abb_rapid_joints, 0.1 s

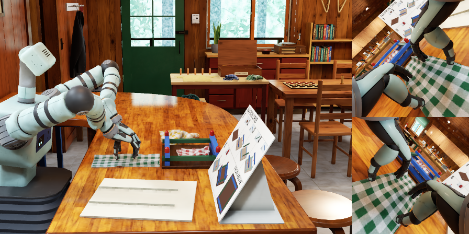R joints 119 49 -100 128 77 -70 123, 446 -8 1038, 1 9 -100, 96 28 4, 54, tips 13 6 104, 17 73 105, 4 73 105. L joints 117 61 -102 136 76 -73 125, 442 77 1038, 2 -9 -100, -99 17 -4, 55, tips 13 -6 105, 18 -73 105, 4 -73 105. Torso joints 263. Base. Camera 695 -1695 1626, -3 97 -24, 100 3 0
T_ROB_R: MoveAbsJ [118.6,48.7,-100.5,127.7,77.4,-69.7,123.0], vmax, fine, tool0;
T_ROB_R: g_MoveTo 54.2;
T_ROB_R: Set_thumb [12.8,5.8,104.4];
T_ROB_R: Set_index [17.5,72.6,105.0];
T_ROB_R: Set_middle [3.8,72.5,105.4];
T_ROB_L: MoveAbsJ [116.7,60.8,-102.1,135.7,76.3,-72.9,125.3], vmax, fine, tool0;
T_ROB_L: g_MoveTo 54.8;
T_ROB_L: Set_thumb [12.7,-5.7,104.8];
T_ROB_L: Set_index [17.6,-73.1,105.3];
T_ROB_L: Set_middle [3.6,-73.0,104.9];
Set_torso [262.9];
Set_base [0.0,0.0,0.0];

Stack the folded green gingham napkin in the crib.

T_ROB_R: MoveAbsJ [118.4,48.7,-100.5,127.7,77.2,-69.7,123.0], vmax, fine, tool0;
T_ROB_R: g_MoveTo 54.4;
T_ROB_R: Set_thumb [12.9,6.1,104.4];
T_ROB_R: Set_index [17.4,72.3,105.0];
T_ROB_R: Set_middle [3.8,72.8,105.4];
T_ROB_L: MoveAbsJ [116.3,60.9,-102.2,135.8,75.8,-72.9,125.4], vmax, fine, tool0;
T_ROB_L: g_MoveTo 55.2;
T_ROB_L: Set_thumb [12.9,-5.3,104.8];
T_ROB_L: Set_index [17.6,-73.3,105.3];
T_ROB_L: Set_middle [3.6,-73.2,104.9];
Set_base [0.2,-0.2,0.0];
